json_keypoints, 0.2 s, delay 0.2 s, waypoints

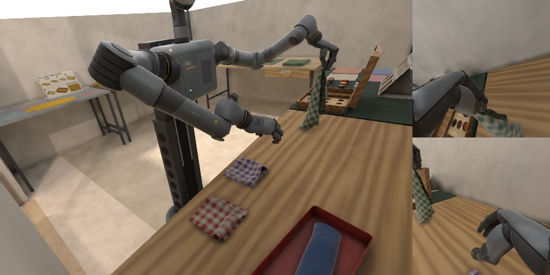R 472 -46 995, -9 58 -81, 96 27 9, 36, tips 17 21 124, 26 73 124, 6 73 125, -15 73 121. L 557 436 1147, 5 2 -100, -84 -54 -5, 0, tips 14 -39 124, 24 -49 124, 6 -49 125, -13 -48 121. Base. Camera 749 -716 1379, -58 66 -47, 78 61 -11
{"right": {"points": [482.9, -114.8, 1092.6, 445.7, -53.4, 992.6, 499.1, -38.2, 997.5], "thumb": [16.8, 20.8, 123.5], "index": [25.9, 72.7, 124.2], "middle": [5.6, 73.3, 125.0], "ring": [-14.9, 73.3, 120.9]}, "left": {"points": [551.6, 433.0, 1266.6, 548.8, 430.5, 1146.2, 565.7, 441.2, 1147.3], "thumb": [14.0, -38.5, 124.2], "index": [23.6, -49.1, 124.4], "middle": [5.6, -48.8, 125.3], "ring": [-12.6, -47.6, 120.9]}, "base": [0.0, 0.0, 0.000]}

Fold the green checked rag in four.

{"right": {"points": [482.5, -115.0, 1092.7, 445.4, -53.4, 992.7, 498.5, -38.4, 997.6], "thumb": [16.8, 21.5, 123.6], "index": [26.1, 72.8, 124.7], "middle": [5.6, 72.4, 124.3], "ring": [-15.1, 73.2, 120.9]}, "left": {"points": [561.7, 361.7, 1301.9, 559.1, 359.9, 1181.6, 577.6, 367.4, 1182.7], "thumb": [20.1, -68.1, 111.3], "index": [22.7, -33.1, 116.8], "middle": [5.6, -39.8, 120.5], "ring": [-13.1, -48.2, 120.8]}}
